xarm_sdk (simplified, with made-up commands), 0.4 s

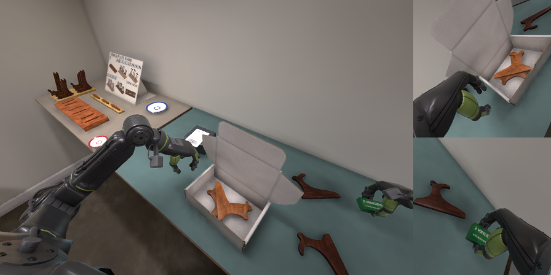R 521 -410 69, -1 0 -100, 100 3 -1, 39, tips 15 19 124, 24 72 125, 6 73 125, -10 41 57, -21 41 52. L 415 211 140, 0 0 -100, -70 71 0, 34, tips 14 -22 124, 24 -71 126, 7 -71 125, -10 -40 66, -22 -39 59. Base. Camera 103 26 593, 71 24 -66, 32 -95 0
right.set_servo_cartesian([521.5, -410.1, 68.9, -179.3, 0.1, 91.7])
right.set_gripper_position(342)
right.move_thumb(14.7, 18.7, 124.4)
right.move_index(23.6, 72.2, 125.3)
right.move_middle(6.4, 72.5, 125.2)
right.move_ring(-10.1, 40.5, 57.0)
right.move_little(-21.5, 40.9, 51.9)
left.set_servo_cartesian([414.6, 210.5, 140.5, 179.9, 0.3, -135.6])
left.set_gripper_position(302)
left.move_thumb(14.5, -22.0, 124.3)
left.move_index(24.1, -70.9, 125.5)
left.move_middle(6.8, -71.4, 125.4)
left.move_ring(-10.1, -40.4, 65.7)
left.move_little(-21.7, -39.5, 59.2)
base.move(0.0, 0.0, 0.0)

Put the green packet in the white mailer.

right.set_servo_cartesian([508.4, -344.2, 140.6, -179.3, 0.0, 92.6])
right.set_gripper_position(209)
right.move_thumb(15.9, 27.5, 122.5)
right.move_index(23.1, 67.8, 124.5)
right.move_middle(6.3, 69.1, 124.2)
right.move_ring(-10.0, 42.4, 56.1)
right.move_little(-21.4, 41.8, 51.0)
left.set_servo_cartesian([414.5, 210.9, 140.4, 179.9, 0.3, -135.6])
left.set_gripper_position(301)
left.move_thumb(14.5, -22.1, 124.3)
left.move_index(24.1, -71.4, 125.6)
left.move_middle(6.7, -71.6, 125.4)
left.move_ring(-10.2, -40.4, 65.4)
left.move_little(-21.3, -39.5, 59.0)
base.move(-0.1, 0.2, 0.0)
